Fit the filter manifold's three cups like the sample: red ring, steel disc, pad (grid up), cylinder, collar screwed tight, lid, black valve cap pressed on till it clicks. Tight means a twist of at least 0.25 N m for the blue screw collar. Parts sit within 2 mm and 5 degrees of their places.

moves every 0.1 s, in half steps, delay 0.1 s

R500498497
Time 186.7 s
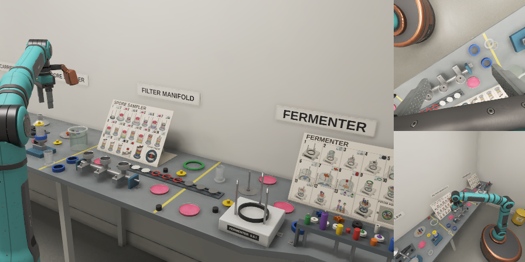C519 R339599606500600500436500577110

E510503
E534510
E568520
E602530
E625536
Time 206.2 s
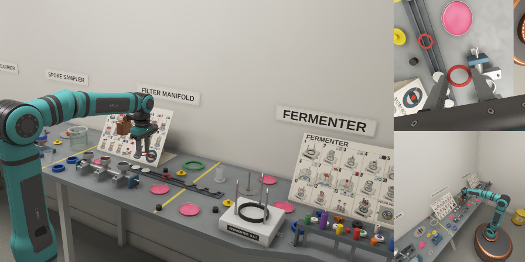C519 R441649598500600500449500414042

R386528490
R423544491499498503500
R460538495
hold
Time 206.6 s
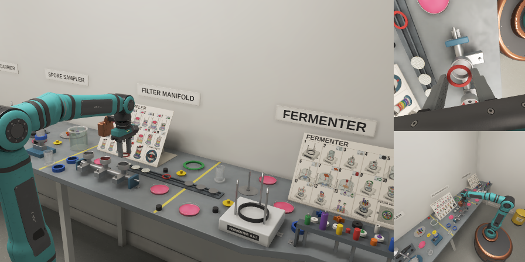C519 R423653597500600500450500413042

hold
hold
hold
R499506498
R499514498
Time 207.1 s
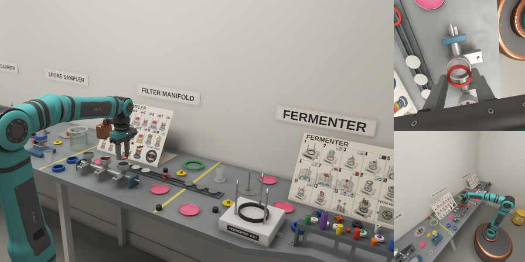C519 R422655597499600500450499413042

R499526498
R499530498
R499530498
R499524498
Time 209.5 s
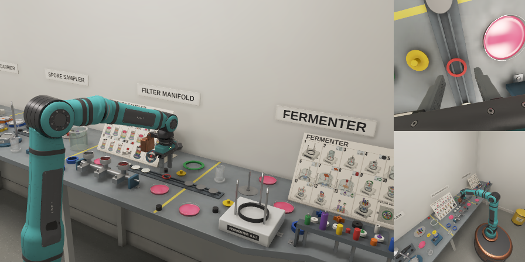C519 R469675608499600500450500413052

hold
hold
hold
R498508501
R497520502
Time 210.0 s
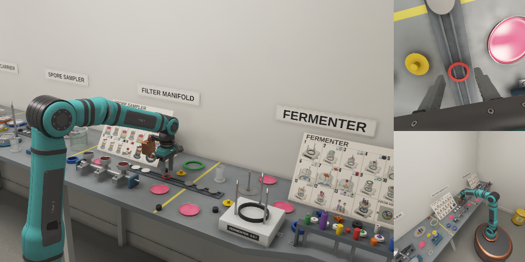C519 R470677609500600500450500413052

R497530502
R496532500
R497522499
R497512499500498500497
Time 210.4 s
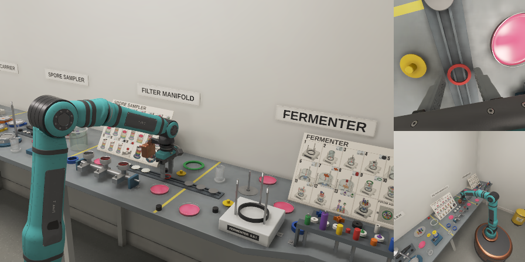C519 R469682609500600500450500413052

hold
hold
R499498498500500500497
hold
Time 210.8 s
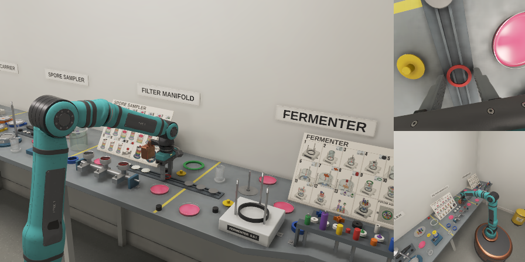C519 R469683609500600500451500413046

R499498498500500500497
hold
R499498498500500500497
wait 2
R499494498
R497476499
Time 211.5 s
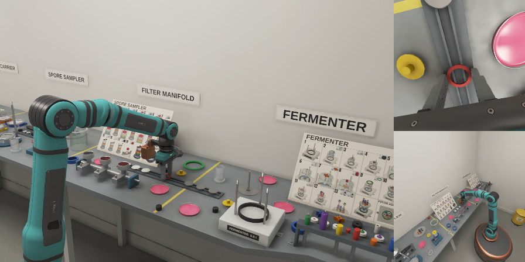C519 R469683609500600500451500413042

R487452501
R455422505
R417402512
R377398518
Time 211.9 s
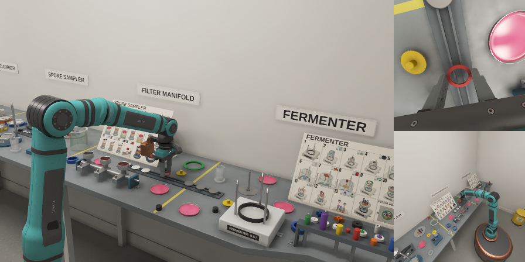C519 R467678610500600500451500413042

R352404523500502500500
R337420524
R329430527
R325438528
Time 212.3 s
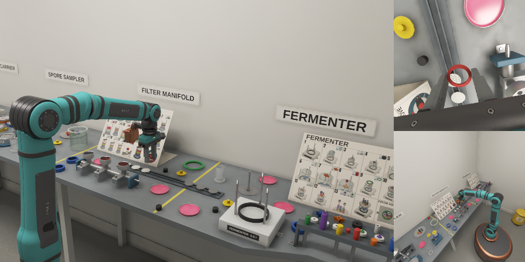C519 R447663613500600500450500413042

R324440526
R324442526
R322442528
R321448528
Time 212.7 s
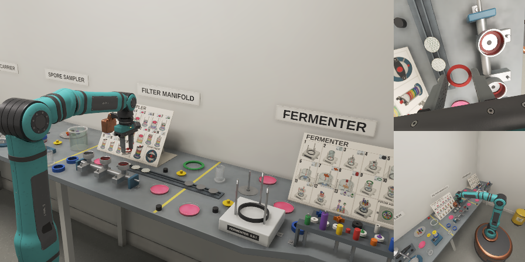C519 R423654617501600500450500413042

R321462528
R326490526
R338518523
R376542517
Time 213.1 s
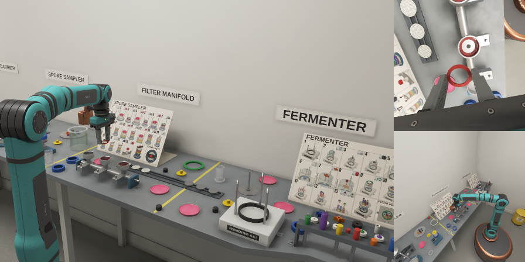C519 R391647622501600500450500413042

R417552513501502502500
R459542505
hold
hold
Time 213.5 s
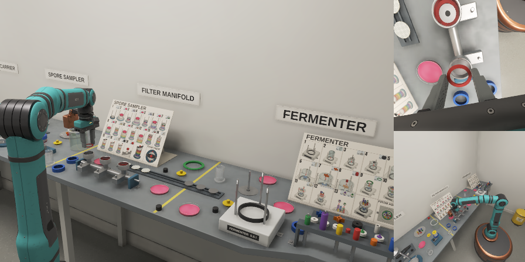C519 R375654625501600500450500414042

hold
hold
R499506498
R499516498
R499526498
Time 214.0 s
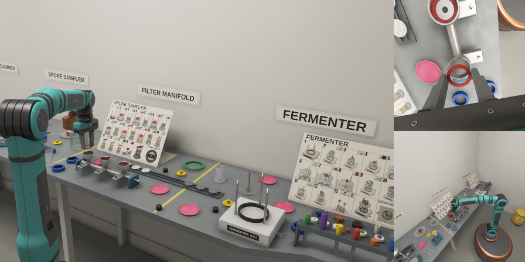C519 R374655625500600500450500414042

R501530497
R501528497
R501524497
hold
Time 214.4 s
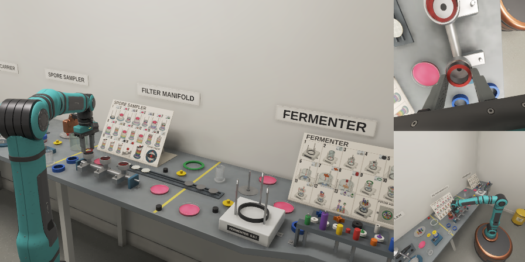C519 R374659625500600500450500414042

R498506497500500500510
hold
hold
R501498497
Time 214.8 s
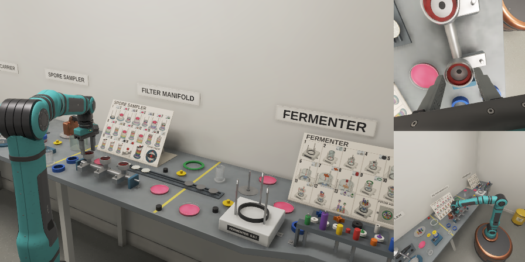C519 R374662625500600500450500414052

R501494497
R505476497
R513454495
R547434485
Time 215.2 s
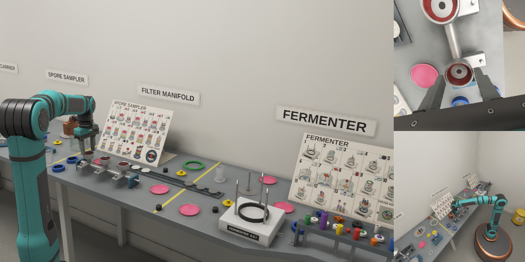C519 R374661625500600500450500414052

R586426473
R630440464500498500500
R658462457
R672490454
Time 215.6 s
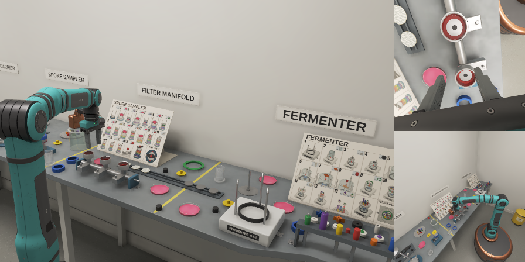C519 R385651622500600500450500414052

R676508450
R678520449
R678524449499498498500
R679526451
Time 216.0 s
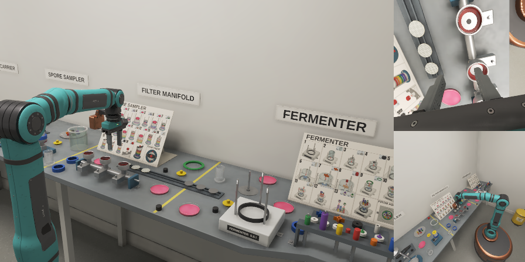C519 R412651615499600500450500413052

R678528450
R679528450501498497500
R680528450
R680528450
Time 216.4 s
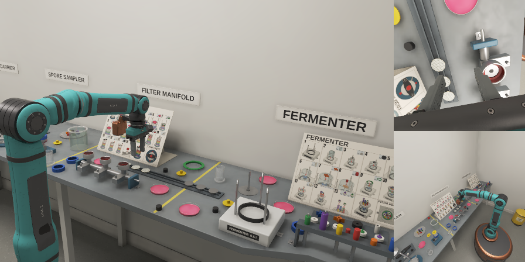C519 R440655608499600500451499413052

R680528449
R676536451
R673546453
R663564456
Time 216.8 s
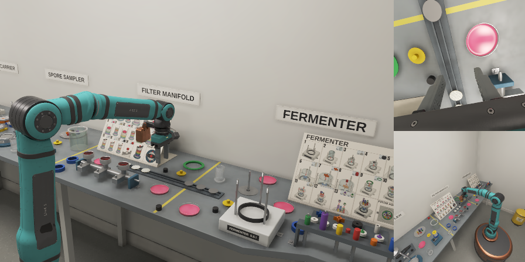C519 R465659601499600501452500412052

R647578460499498498500
R609582470
R568574479
R533550489
